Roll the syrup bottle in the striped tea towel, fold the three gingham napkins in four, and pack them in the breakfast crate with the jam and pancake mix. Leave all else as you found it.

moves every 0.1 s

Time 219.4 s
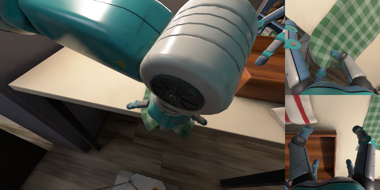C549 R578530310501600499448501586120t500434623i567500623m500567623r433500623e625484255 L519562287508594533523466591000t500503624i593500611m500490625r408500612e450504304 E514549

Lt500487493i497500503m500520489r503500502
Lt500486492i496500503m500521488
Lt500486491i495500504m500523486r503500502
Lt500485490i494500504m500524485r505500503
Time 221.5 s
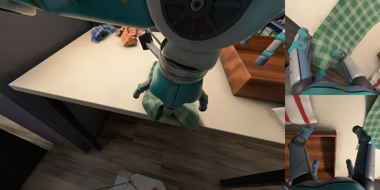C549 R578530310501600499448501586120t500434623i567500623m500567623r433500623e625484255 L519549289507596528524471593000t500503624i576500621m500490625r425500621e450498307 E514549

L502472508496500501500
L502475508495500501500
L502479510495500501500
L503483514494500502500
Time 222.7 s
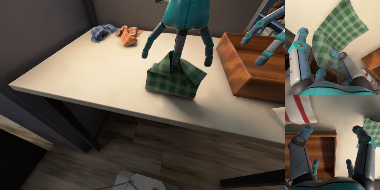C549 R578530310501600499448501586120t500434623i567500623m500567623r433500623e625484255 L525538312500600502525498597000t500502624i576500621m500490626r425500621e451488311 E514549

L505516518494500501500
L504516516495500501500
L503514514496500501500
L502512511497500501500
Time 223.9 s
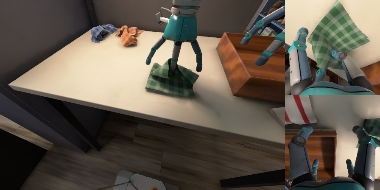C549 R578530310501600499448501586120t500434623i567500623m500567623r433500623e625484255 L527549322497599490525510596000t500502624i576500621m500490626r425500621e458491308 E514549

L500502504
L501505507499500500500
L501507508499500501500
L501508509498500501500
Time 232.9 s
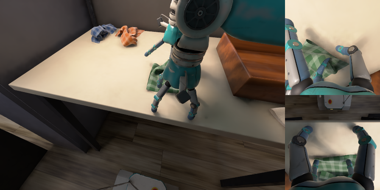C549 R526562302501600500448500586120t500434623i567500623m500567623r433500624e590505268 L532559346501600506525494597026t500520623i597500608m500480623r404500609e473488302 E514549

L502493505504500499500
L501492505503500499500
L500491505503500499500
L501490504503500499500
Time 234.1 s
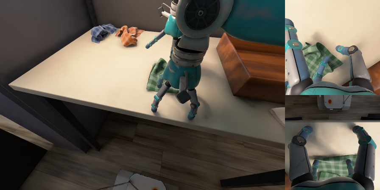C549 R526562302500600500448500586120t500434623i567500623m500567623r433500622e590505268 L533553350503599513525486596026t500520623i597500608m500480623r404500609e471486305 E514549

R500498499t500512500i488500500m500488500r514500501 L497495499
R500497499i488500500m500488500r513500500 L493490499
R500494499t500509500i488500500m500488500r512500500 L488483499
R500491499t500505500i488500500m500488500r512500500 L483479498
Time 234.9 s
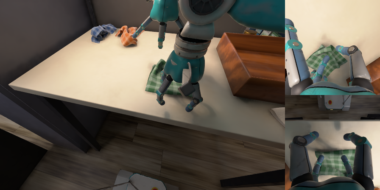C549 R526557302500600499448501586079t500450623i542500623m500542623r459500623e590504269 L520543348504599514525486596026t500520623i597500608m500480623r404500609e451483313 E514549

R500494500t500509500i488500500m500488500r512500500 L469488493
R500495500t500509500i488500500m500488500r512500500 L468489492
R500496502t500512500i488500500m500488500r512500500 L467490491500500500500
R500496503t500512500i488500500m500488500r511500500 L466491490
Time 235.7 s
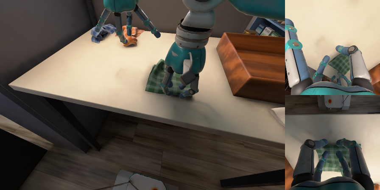C549 R527555306500600499449501586032t500476623i521500623m500521623r479500623e590502270 L490536341504599516524484596026t500520623i597500608m500480623r404500609e417480314 E514549

R502498509t500503500i499500500m500499500r501500500 L465496488501500500500
R502498508t500507499i493500498m500493498r506500498 L469498489
R501499506t500501501i504500502m500503502r496500502 L476498491
R501499504t500501500i499500500m500499500r501500500 L484499493
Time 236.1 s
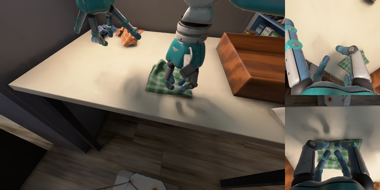C549 R527555310500600499449501586022t500480622i516500622m500516622r484500622e589500271 L477535337505598517524483595026t500520623i597500608m500480623r404500609e404479310 E514549

Rt500500501i504500502m500504502r496500502 L492499496
Ri503500501m500503501
hold
Rr499500500
hold
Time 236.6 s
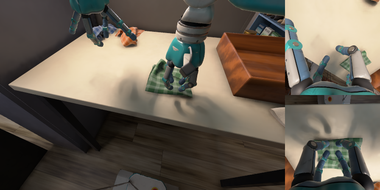C549 R528555310500600499449501586026t500480623i520500623m500520623r480500623e589500271 L475535336504599517524483596026t500520623i597500608m500480623r404500609e402478309 E514549

R500499502 L500498499
R501499506
R502498511
R503498514
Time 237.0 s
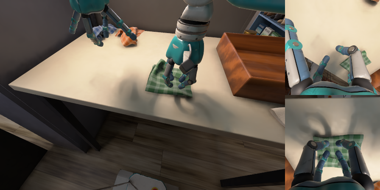C549 R528555314500600499449501586026t500480623i520500623m500520623r481500623e588500272 L475535336504599517524483596026t500520623i597500608m500480623r404500609e402478309 E514549

R503499516
R503499516
R503499514
R502499512
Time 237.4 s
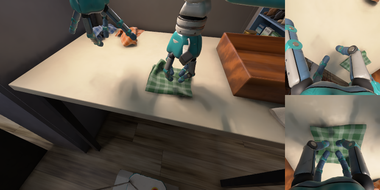C549 R530555320500600499449501586026t500480623i520500623m500520623r481500623e585498274 L475535336504599517524483596026t500520623i597500608m500480623r404500609e402478309 E514549

R502499511501500500500
R503500511
R503503509
R502506507
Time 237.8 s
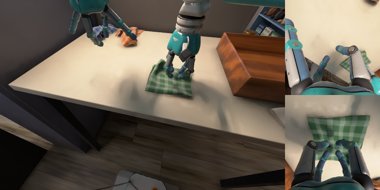C549 R531556325500600499449501586026t500480623i520500623m500520623r481500623e583497275 L475535336504599517524483596026t500520623i597500608m500480623r404500609e402478309 E514549

R501506504
R500505502
R500503501
hold
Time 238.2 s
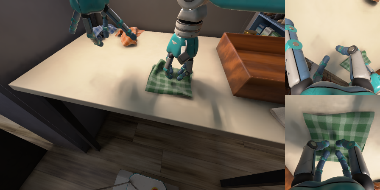C549 R531558326500600500449501586026t500480623i520500623m500520623r481500623e581497275 L475535336504599516524483596026t500520623i597500608m500480623r404500609e402478309 E514549

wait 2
R499500498
R499502497
R498504497
R498504497
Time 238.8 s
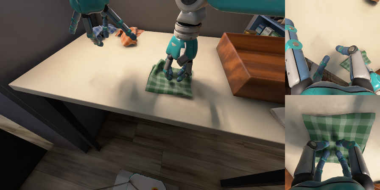C549 R530560326500600500449500586026t500480623i520500623m500520623r481500623e581498274 L475535336504599516524483596026t500520623i597500608m500480623r404500609e402478309 E514549

R498503497
R498502497
hold
hold
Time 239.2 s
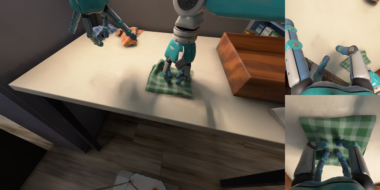C549 R530561325500600500449500586026t500480623i520500623m500520623r481500623e581499274 L475535336504599516524483596026t500520623i597500608m500480623r404500609e402478309 E514549

hold
R500499500
R500500500
R500500499
R500500499
R500500499
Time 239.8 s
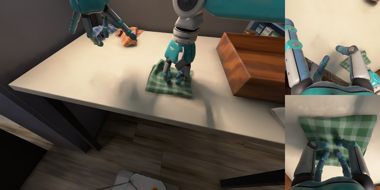C549 R530562325500600500449500586026t500480623i520500623m500520623r481500623e581499274 L475535336504599517524483596026t500520623i597500608m500480623r404500609e402478309 E514549

hold
R500500499
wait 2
Rt500492500i509500500m500509500r490500501
Rt500484500i520500499m500520499r479500500
Rt500476500i532500498m500532498r467500499
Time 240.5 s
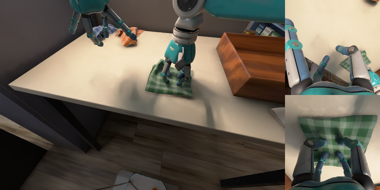C549 R530562325500600500449500586046t500470623i529500623m500529623r472500623e580499274 L475535336504599517524483596026t500520623i597500608m500480623r404500609e402478309 E514549

R500500499t500473500i540500496m500540496r458500496
Rt500471499i545500492m500545492r453500492
Rt500474499i528500498m500534495r452500487
Rt500480499i511500501m500514501r470500491
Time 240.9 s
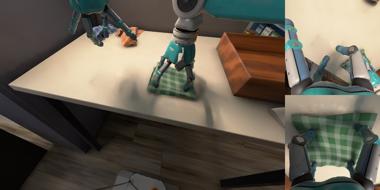C549 R530562325500600500449501586124t500438623i573500619m500575618r419500616e580499274 L475535336504599516524483596026t500520623i597500608m500480623r404500609e402478309 E514549

Rt500485498i498500504m500499504r499500503
Rt500490498m500493505r515500509
R500500499t500494498m500493504r517500509
Rr511500505
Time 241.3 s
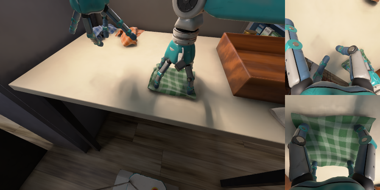C549 R530562325500600500449500586126t500426621i570500622m500571623r427500622e580499274 L475535336504599517524483596026t500520623i597500608m500480623r404500609e402478309 E514549

Rt500500499m500495502
R500500499t500506502i493500502m500493502r508500502
Rt500512504i486500503m500486503r514500504
Rt500516505i479500504m500479504r521500504
Rt500512503i484500502m500483503r516500503
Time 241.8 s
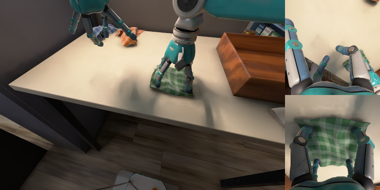C549 R530562325500600500449500586115t500435624i561500625m500563625r437500625e581499274 L475535336504599517524483596026t500520623i597500608m500480623r404500609e402478309 E514549

Rt500505501i493500501m500492501r508500501
R501501499i500500499m500499500r501500500
Rt500499499i503500499m500502499r499500499
R501500498m500502499r499500499
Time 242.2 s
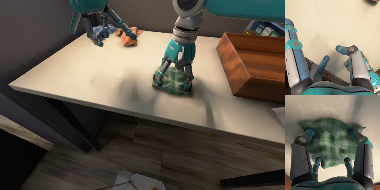C549 R530561325500600500449500586105t500440625i556500625m500558625r443500625e581499274 L475535336504599517524483596026t500520623i597500608m500480623r404500609e402478309 E514549

Rt500500499i502500499
R500500499t500501499i500500499m500500499r500500499
Ri500500499
Rm500499499
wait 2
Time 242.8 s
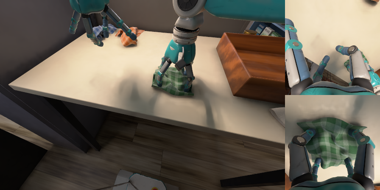C549 R530562325500600500449500586105t500440624i557500624m500558624r442500624e581499274 L475535336504599517524483596026t500520623i597500608m500480623r404500609e402478309 E514549

Rt500501500
R500500499
hold
hold
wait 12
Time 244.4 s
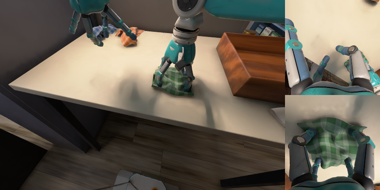C549 R530562325500600500449500586104t500441624i557500624m500559624r442500624e581499274 L475535336504599517524483596026t500520623i597500608m500480623r404500609e402478309 E514549

hold
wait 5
R500496499
R500492499
R500488500
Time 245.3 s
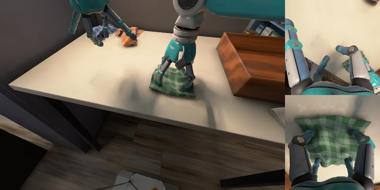C549 R530561325501600500449501586104t500441624i557500624m500558624r442500624e581499274 L475535336504599516524483596026t500520623i597500608m500480623r404500609e402478309 E514549

R499485500
R499485500t500492499i510500499m500508499r491500499
R500485499t500491499i512500499m500510499r489500499
R500487499500500501500
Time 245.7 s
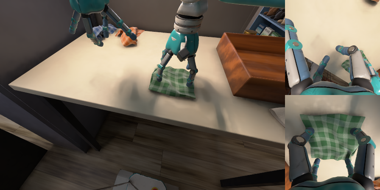C549 R530555325500600500449500586115t500435623i563500623m500563623r436500624e582497275 L475535336504599516524483596026t500520623i597500608m500480623r404500609e402478309 E514549

R500490499i505500500m500505500
R500494499t500498500
hold
hold
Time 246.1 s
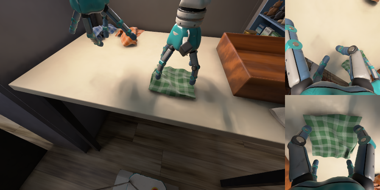C549 R530553325500600500449500586124t500431623i569500623m500569623r431500623e583496275 L475535336504599516524483596026t500520623i597500608m500480623r404500609e402478309 E514549

hold
R500501499t500506500i496500500m500496500r505500500
R500503499t500507500i490500500m500495500
R500506498i496500500m500495500r505500500
R501507498i496500500m500495500r505500500
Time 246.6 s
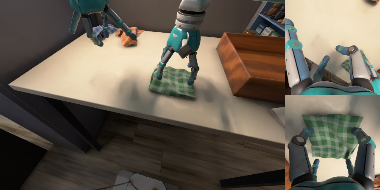C549 R530554325499600500449500586113t500437623i561500624m500564623r436500623e583497275 L475535336504599516524483596026t500520623i597500608m500480623r404500609e402478309 E514549

R501508498t500501500i497500500m500495500r505500500
R501507498t500501500
R500506498t500503500
R500505499t500501500i497500500m500497500r504500500
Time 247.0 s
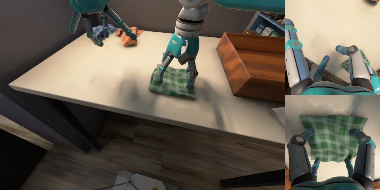C549 R530558324499600500449500586107t500439623i559500623m500559623r441500623e582498274 L475535336504599516524483596026t500520623i597500608m500480623r404500609e402478309 E514549

Rt500506501i490500501m500489501r512500501
Rt500501500i497500500m500497500r503500500
Ri502500500m500502500r497500500
hold
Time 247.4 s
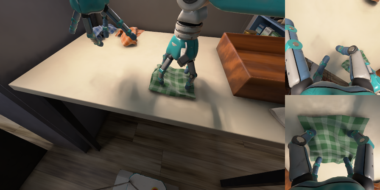C549 R530559324499600500449500586099t500442623i554500624m500555624r446500623e582499274 L475535336504599516524483596026t500520623i597500608m500480623r404500609e402478309 E514549

R500499499
R500501499
R500504499
R500506499
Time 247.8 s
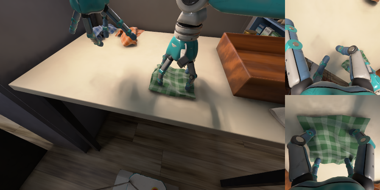C549 R530560324500600500449500586104t500441623i558500624m500558623r442500623e582499274 L475535336504599516524483596026t500520623i597500608m500480623r404500609e402478309 E514549

R500506499
hold
hold
hold
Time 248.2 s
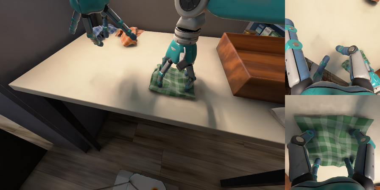C549 R530562324500600500449500586104t500441623i558500624m500558623r441500623e582500273 L475535336504599516524483596026t500520623i597500608m500480623r404500609e402478309 E514549

R500499499
R500500499
hold
R500501499
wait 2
Ri501500499
R500500498
R501500496
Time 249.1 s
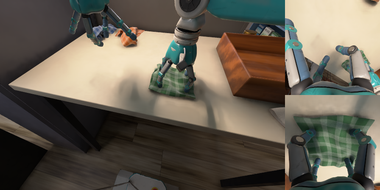C549 R530562324500600500449500586104t500441623i559500623m500559623r441500623e582500273 L475535336504599517524483596026t500520623i597500608m500480623r404500609e402478309 E514549

R501501494m500500499
R502500492
R503500490
R503500488
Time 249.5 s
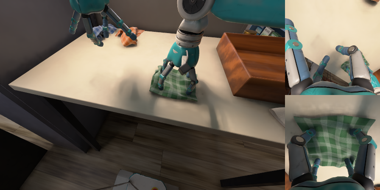C549 R531562321500600500449500586104t500441623i559500623m500559622r440500623e584501272 L475535336504599516524483596026t500520623i597500608m500480623r404500609e402478309 E514549

R503500486
R505500485r502500500
R506500484499500500500
R507501483m500500501
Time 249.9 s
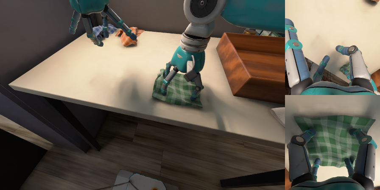C549 R533562315500600500449500586104t500441623i559500623m500559622r441500623e589503270 L475535336504599516524483596026t500520623i597500608m500480623r404500609e402478309 E514549

R507500482
R508500482r502500501
R509500483m500498501
R509501484
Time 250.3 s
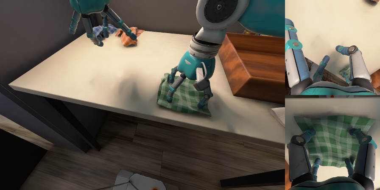C549 R536562308500600500449500586105t500441623i559500623m500560623r441500623e595505267 L475535336504599516524483596026t500520623i597500608m500480623r404500609e402478309 E514549

R509501483
R510501482m500497500
R512501482
R512500483
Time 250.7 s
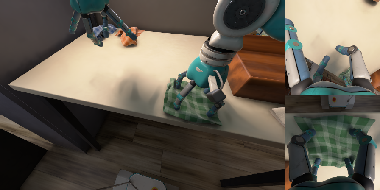C549 R541562302500600500449499586104t500441623i559500623m500559623r441500623e601506263 L475535336504599516524483596026t500520623i597500608m500480623r404500609e402478309 E514549

R513500483499501499500
R513501485
R514501487
R515500490499501500500
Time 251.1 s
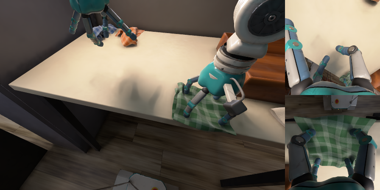C549 R546562296500600500449500586104t500441623i559500623m500559623r442500623e607507259 L475535336504599517524483596026t500520623i597500608m500480623r404500609e402478309 E514549

R516500492i499500501m500498501
R516501494
R516500494
R517500495i499500500
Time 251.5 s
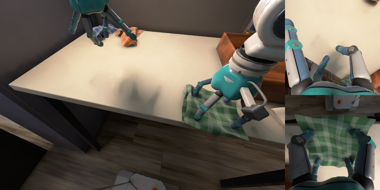C549 R552562294500600500450500587105t500441623i559500623m500559623r442500623e613506255 L475535336504599517524483596026t500520623i597500608m500480623r404500609e402478309 E514549

R518501495
R518501495r499500500
R518500494
R519500494m500497500
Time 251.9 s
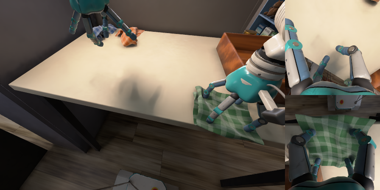C549 R560562292500600500450500587105t500441623i559500623m500559623r442500623e618505251 L475535336504599517524483596026t500520623i597500608m500480623r404500609e402478309 E514549

R518501495
R516500495
R515500495
R514500496
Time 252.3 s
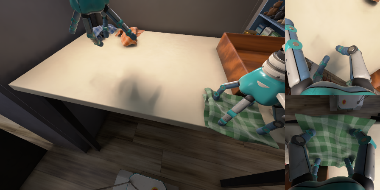C549 R566562291500600500450500587103t500441623i559500623m500558623r442500623e623503247 L475535336504599517524483596026t500520623i597500608m500480623r404500609e402478309 E514549

R512500496r499500499
R511500497
R508500497m500499501
R506500498r499500500
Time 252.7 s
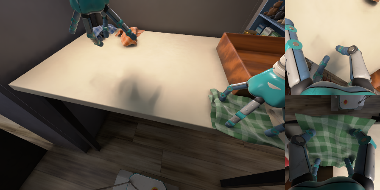C549 R570562290500600500450500587104t500441623i559500623m500559623r441500623e626502244 L475535336504599517524483596026t500520623i597500608m500480623r404500609e402478309 E514549

R504500498
hold
hold
R501496499r501500500 Lt500501500m500499500
